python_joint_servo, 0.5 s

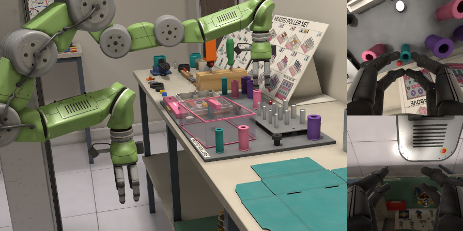R joints -22 -59 12 142 38 -115 -30, 140 -174 686, 0 0 -100, 0 100 0, 59, tips 18 -38 147, 18 37 147, -18 38 147, -18 -37 147. L joints -6 35 50 21 131 133 25, 650 139 854, 0 0 -100, 38 93 0, 17, tips 18 17 146, 18 -16 146, -18 -6 143, -18 8 143. Torso joints 592. Base. Camera 51 -1343 1245, 18 94 -29, 98 -21 -6
right.servo_j([-0.389, -1.032, 0.202, 2.472, 0.667, -2.012, -0.515])
right.gripper.move(0.059)
right.move_thumb(0.018, -0.038, 0.147)
right.move_index(0.018, 0.037, 0.147)
right.move_middle(-0.018, 0.038, 0.147)
right.move_ring(-0.018, -0.037, 0.147)
left.servo_j([-0.102, 0.608, 0.868, 0.362, 2.290, 2.318, 0.432])
left.gripper.move(0.017)
left.move_thumb(0.018, 0.017, 0.146)
left.move_index(0.018, -0.016, 0.146)
left.move_middle(-0.018, -0.006, 0.143)
left.move_ring(-0.018, 0.008, 0.143)
torso.move(0.592)
base.move(0.000, 0.000, 0.000)

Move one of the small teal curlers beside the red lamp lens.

right.gripper.move(0.060)
right.move_index(0.018, 0.038, 0.147)
right.move_ring(-0.018, -0.038, 0.147)
left.gripper.move(0.024)
left.move_thumb(0.018, 0.021, 0.146)
left.move_index(0.018, -0.020, 0.146)
left.move_middle(-0.018, -0.010, 0.143)
left.move_ring(-0.018, 0.011, 0.144)
